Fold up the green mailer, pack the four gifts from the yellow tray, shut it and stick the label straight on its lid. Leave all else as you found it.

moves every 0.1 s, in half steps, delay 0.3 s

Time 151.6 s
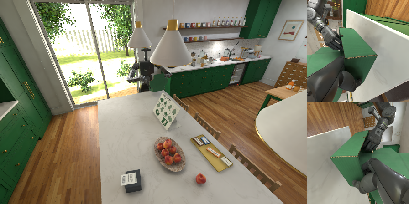C532 R492734729527576441591500541005t516535624i521554626m504555626r488556621l473552608e392716784 L541740752531569435591500543004t511464623i520444624m502445626r488444622l473443609e576724859

B500535500
B500531500
B500529500
B500525500
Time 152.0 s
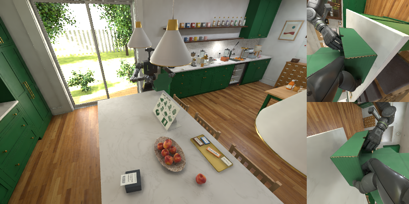C532 R508734735527576441591500541005t516535624i521554626m504555626r488556621l473552608e409716790 L557740758531569435591500542004t511464623i520444624m502445626r488444622l473443609e593724865

B500521499
B500517500
B500512500
B500509500
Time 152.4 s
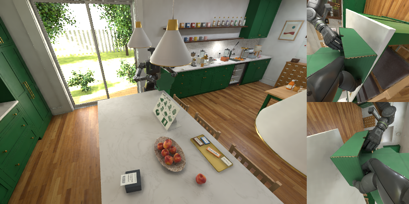C532 R518734739527576441591500541005t516535624i521554626m504555626r488556621l473552608e420716794 L568740761531569435591500542004t511464623i520444624m502445626r488444622l473443609e605724869

hold
B500503499
Rr500498499 B500504497
B501508494
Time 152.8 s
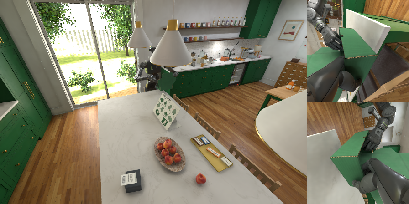C532 R523734740527576441591500541005t516535624i521554626m504555626r488556621l473552608e426716796 L572740763531569435591500542004t511464623i520444624m502445626r488444622l473443609e610724871

B502513490
B503518485
B503523481
B504527478
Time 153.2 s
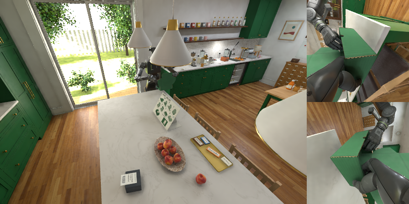C532 R522734741526576441592499540005t516535624i521554626m504555626r488556621l473552608e427716797 L572740763530569434591500541004t511464623i520444624m502445626r488444622l473443609e612724870

B505531474
B505536471
B506540468
B507544464
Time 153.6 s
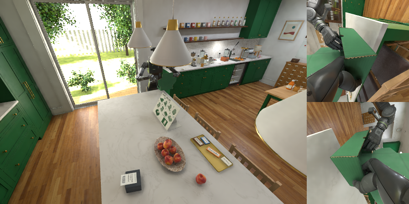C532 R524734741523576439594500535005t516535624i521554626m504555626r488556621l473552608e431716803 L575740760526569433593500536004t511464623i520444624m502445626r488444622l473443609e620724866

B508547461
B508551458
B508554456
B509557453
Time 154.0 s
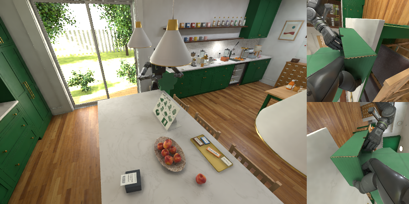C532 R527734743517576437597500525005t516535624i521554626m504555626r488556621l473552608e440716812 L579740757520569430596500527004t511464623i520444624m502445626r488444622l473443609e633724858

B510560451
B511562449
L502498501 B511565447
B512567445
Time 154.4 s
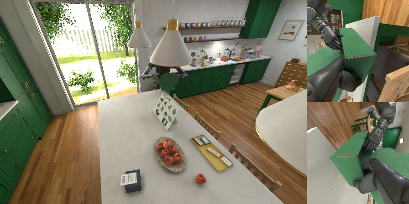C532 R530734744509576435599500513005t516535624i521554626m504555626r488556621l473552608e453716824 L584740751510569428599500514004t511464623i520444624m502445626r488444622l473443609e651724845

Lt503483494i500502499m503512494r500503499 B512567444
Lt503486495i500501500m503510495r500502499 B512570442
Lt503484494i500502499m502511495 B512571442
Lt502487496i500501500m501509496 B513572442
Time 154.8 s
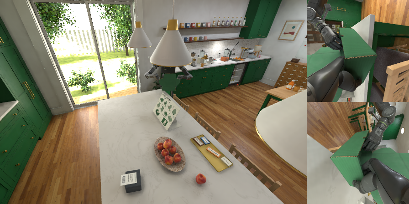C532 R535734744498576435600500497005t516535624i521554626m504555626r488556621l473552608e470716835 L590740743499569428600500499004t511464623i520444624m502445626r488444622l473443609e669724826

Lm500509496 B513571442
B513571441
B512570442
B512571442
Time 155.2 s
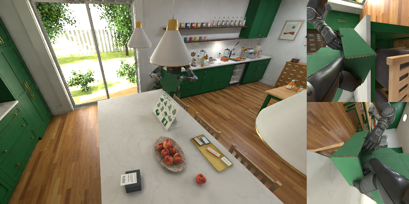C532 R540734744487576436598500480005t516535624i521554626m504555626r488556621l473552608e492716845 L594740734487569429598500482005t512464624i520443624m504445626r487444622l473443609e686724802

B512570443
B512568444
B512566445
B512565446
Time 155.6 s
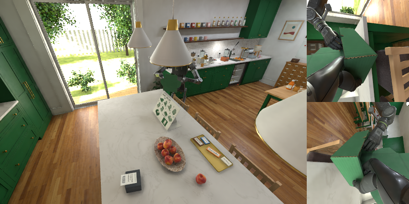C532 R545734743477576439593500464005t516535624i521554626m504555626r487556621l473552608e514716851 L596740724475569432594500465005t511464624i520443624m504445626r487444622l473443609e698724776

B511563448
B510561450
B509558453
Rt502520492i499491496m500494497r500499500l502500500 B509555455
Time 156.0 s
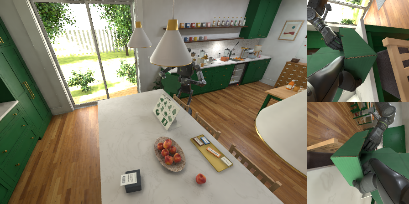C532 R549734741467576444586500450005t516535624i521554626m504555626r487556621l473552608e536716853 L596740714465569437587500451005t511464624i520443624m504445626r487444622l473443609e706724749

B508552458
B508548460
Rm500494498r501497499 B507545463
B507541466
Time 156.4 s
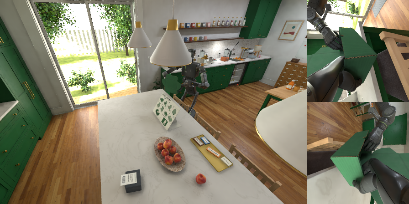C532 R553734739460576449579500438005t516535624i521554625m504555626r487556621l473552609e555716851 L596740706456569442580500440005t511464624i520443624m504445626r487444622l473443609e709724725

B506537470
B505533473
B504528477
B503523481
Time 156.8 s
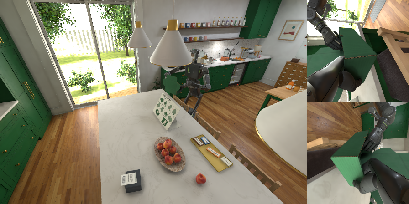C532 R555734737455576453572500430005t516535624i521554625m503555626r488556621l473553609e570716849 L595740700451569447573500432005t511464624i520443624m504445626r487444622l473443609e709724706

B502519485
B502515488
B501510492
B501505496
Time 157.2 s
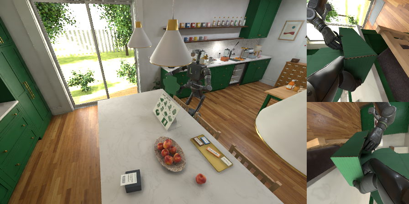C532 R557734736452576456567500426005t516535624i521554625m503555626r488556621l473553609e579716846 L594740696447569451568500427005t511464624i520443624m504445626r487444622l473443609e708724694

hold
B501503500
B502507500
B503512500
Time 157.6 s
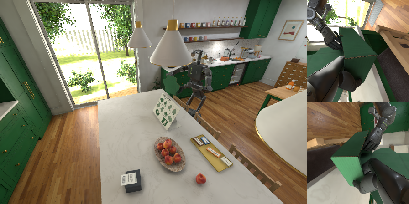C532 R557734736451576457566500425005t516535624i521554625m503555626r488556621l473553609e583716845 L593740695446569452567500426005t511464624i520443624m504445626r487444622l473443609e707724690

B504515500
B505519500
B506523500
B507527500
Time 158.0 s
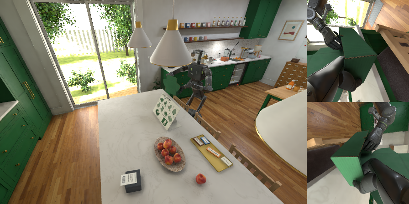C532 R558734733451576457566499425005t516535624i521554625m503555626r488556621l473553609e584716842 L594740693446569451567500426005t511464624i520443624m504445626r487444622l473443609e708724687

B508530499
Rr500498499l500499500 B509533499
B509536500
B511540500
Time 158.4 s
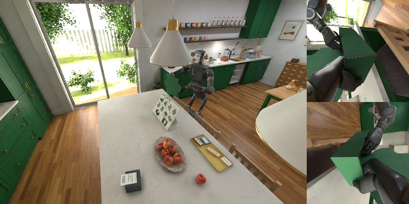C532 R562734724451576457566499425005t516535624i521554625m503555626r488556621l473553609e587716833 L598740683446569452567500426005t511464624i520443624m504445626r487444622l473443609e712724678

B512543500
Rm501493497l501498499 B512546500
B513550500
B514552500
